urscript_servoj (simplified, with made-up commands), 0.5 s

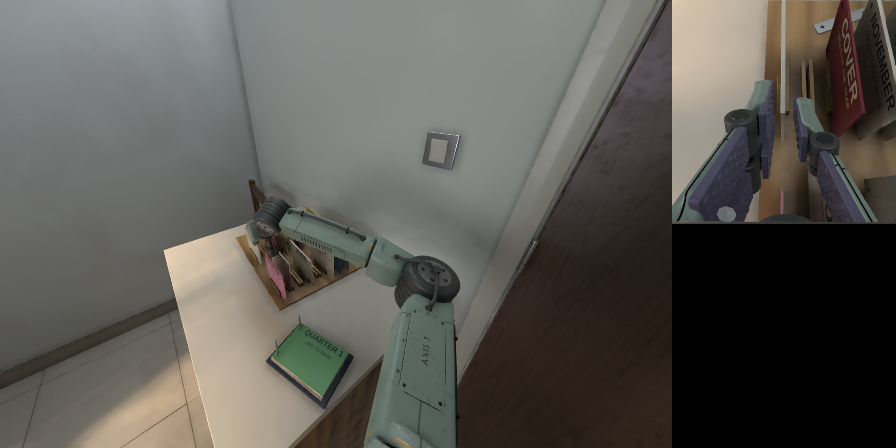R joints 19 92 -79 99 66 -60 38, 798 392 144, 51 56 -65, 74 -68 0, 14. Torso joints 617. Base. Camera 244 17 551, 85 17 -50, 20 -98 0
servoj([0.3366, 1.6061, -1.3756, 1.7216, 1.1488, -1.0406, 0.6569])
rq_move(225)
set_torso([0.617])
set_base([0.000, 0.000, 0.0000])

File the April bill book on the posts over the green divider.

servoj([0.2796, 1.5581, -1.4351, 1.6393, 1.0881, -0.9819, 0.6440])
set_torso([0.618])
